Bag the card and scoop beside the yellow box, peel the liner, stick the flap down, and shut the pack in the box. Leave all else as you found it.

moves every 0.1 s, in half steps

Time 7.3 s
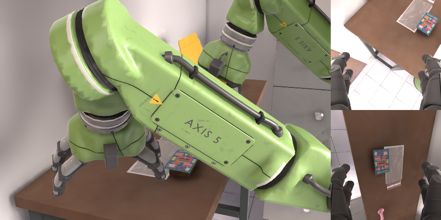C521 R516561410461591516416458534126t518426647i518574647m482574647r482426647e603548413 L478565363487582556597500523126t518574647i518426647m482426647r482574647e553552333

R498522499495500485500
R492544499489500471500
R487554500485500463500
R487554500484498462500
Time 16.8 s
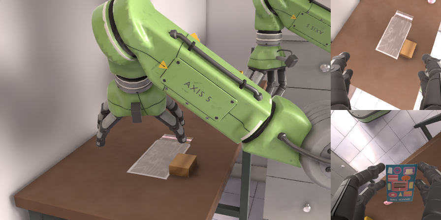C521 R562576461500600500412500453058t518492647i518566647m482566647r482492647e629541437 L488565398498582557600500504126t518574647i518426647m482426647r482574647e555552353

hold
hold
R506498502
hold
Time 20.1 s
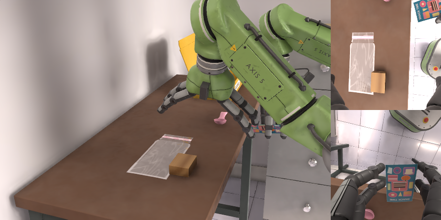C521 R567590461500600500488500401058t518492647i518566647m482566647r482492647e636549435 L522573429498592540592518464126t518601627i518400630m482400630r482600630e574561368

hold
hold
hold
hold
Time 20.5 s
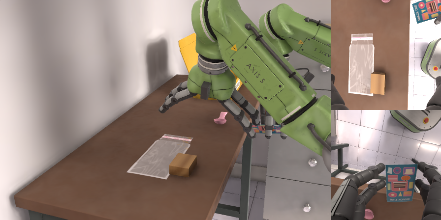C521 R567590461500600500488500401058t518492647i518566647m482566647r482492647e636549435 L522573429499591541592517464126t518601627i518400630m482400630r482600630e574561369

L497518490486500497500
L492536480473500493500
L490544473467500491500
L488544473467500492500
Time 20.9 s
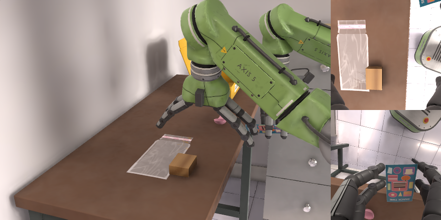C521 R567590461500600500488500401058t518492647i518566647m482566647r482492647e636549435 L520581425504597523592506462126t518601627i518400630m482400630r482600630e573557370

L491544471465500492500
L490544473467498492500
L493542476470498494500
L494540481474500495500
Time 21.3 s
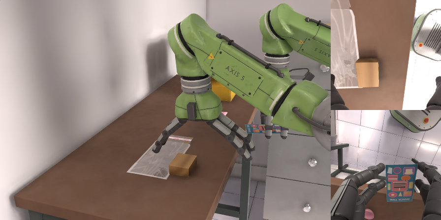C521 R567590461500600500488500401058t518492647i518566647m482566647r482492647e636549435 L518590419509600501593492463126t518601627i518400630m482400630r482600630e571551373

L498534489e494496511
L499526496496500501500e499504502
L503518497e502508501
L503510499e499506502
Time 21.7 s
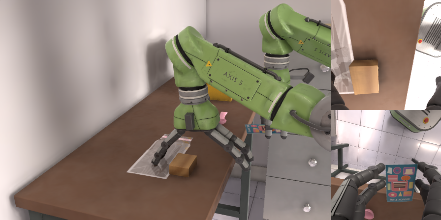C521 R567590461500600500488500401058t518492647i518566647m482566647r482492647e636549435 L518595418509599496592490463126t518601627i518400630m482400630r482600630e571551374

Le499502504
Li500498498m500498498
Li500497498m500497498
hold
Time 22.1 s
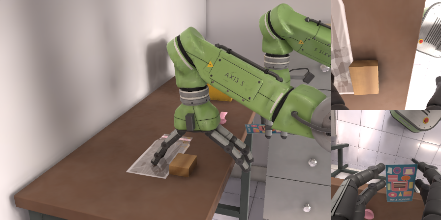C521 R567590461500600500488500401058t518492647i518566647m482566647r482492647e636549435 L518596418509600497593491463126t518601627i518397628m482397628r482600630e571552374

L503502499i500497498m500497498
hold
Lm500501500
L500498500498502499500i500501501m500501501
L490498503498516499500i500502501m500502501
